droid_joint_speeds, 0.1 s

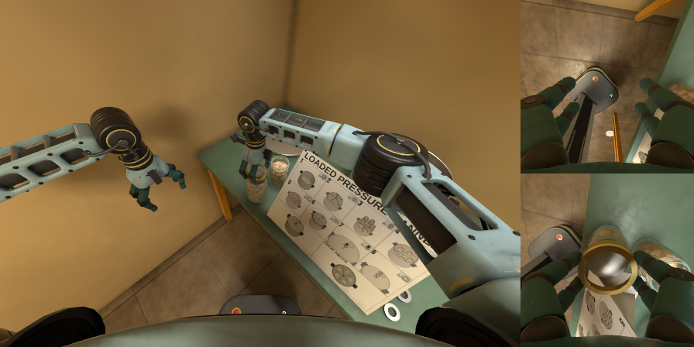R joints 78 3 -90 60 -100 84 -90, 529 16 164, 0 0 -100, 84 -54 0, 59, tips 19 -37 131, 19 39 131, -19 39 131, -19 -38 131. L joints 77 71 -81 122 -96 89 10, 404 269 229, 0 0 -100, 76 -65 0, 76, tips 18 47 131, 19 -46 131, -19 -46 131, -19 46 131. Torso joints 752. Base. Head 0 53. Camera 128 2 684, 60 0 -80, 0 -100 0

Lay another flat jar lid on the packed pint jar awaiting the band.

[-0.10, -0.03, -0.06, -0.08, -0.05, -0.11, -0.03, 0.61, 0.000, 0.000, 0.000, 0.000, 0.000, 0.000, 0.000, 0.000, 0.000, 0.000, 0.000, 0.000, 0.00, 0.00, 0.00, 0.00, 0.00, 0.00, 0.00, 0.31, 0.000, 0.000, 0.000, 0.000, 0.000, 0.000, 0.000, 0.000, 0.000, 0.000, 0.000, 0.000, 0.000, 0.000, 0.000, 0.00, 0.00, 0.00]
